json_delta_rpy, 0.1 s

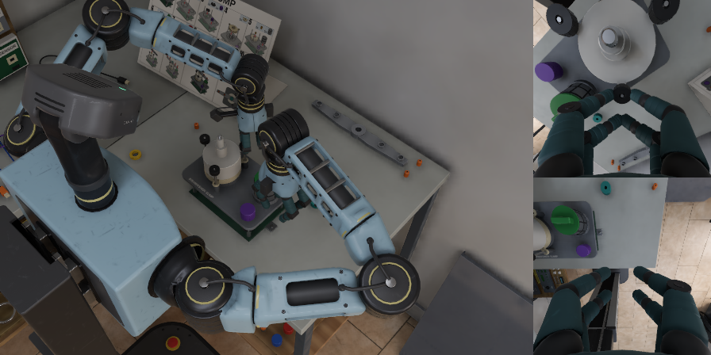R 343 -146 260, 0 0 -100, -1 -100 0, 29, tips 18 -22 131, 19 23 131, -19 23 131, -19 -23 131. L 473 62 167, -1 0 -100, 61 79 0, 17, tips 19 16 130, 19 -17 130, -19 -5 126, -19 4 126. Base. Camera -145 -567 1230, 43 41 -81, 68 -73 0

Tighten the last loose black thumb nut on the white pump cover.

{"left": {"position": {"x": -1.0, "y": -0.7, "z": 0.0}, "rotation": {"roll": 0.0, "pitch": 0.0, "yaw": -3.9}, "grip": 0.01}}
